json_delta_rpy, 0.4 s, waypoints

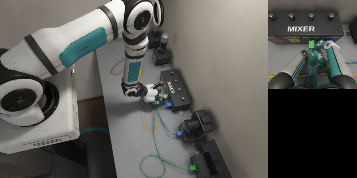R 550 147 50, 73 0 -68, -55 -59 -59, 15, tips 0 16 124, 24 -8 146, 5 7 146, 13 -17 91, -5 -3 145. Base. Camera 291 -268 936, 11 49 -87, 97 -23 0

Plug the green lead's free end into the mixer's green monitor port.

{"arm": {"position": {"x": 12.5, "y": 2.3, "z": -4.7}, "rotation": {"roll": -0.3, "pitch": -0.3, "yaw": 0.0}, "thumb": {"thumb_x": 0.0, "thumb_y": 2.4, "thumb_z": -3.3}, "index": {"index_x": -0.4, "index_y": 0.0, "index_z": -0.1}, "middle": {"middle_x": -1.7, "middle_y": -1.2, "middle_z": -1.1}, "ring": {"ring_x": -0.5, "ring_y": 0.2, "ring_z": 2.3}, "little": {"little_x": -2.8, "little_y": 3.7, "little_z": 0.9}}, "base": {"forward": -0.3, "left": 0.6, "turn_left": 0.0}}
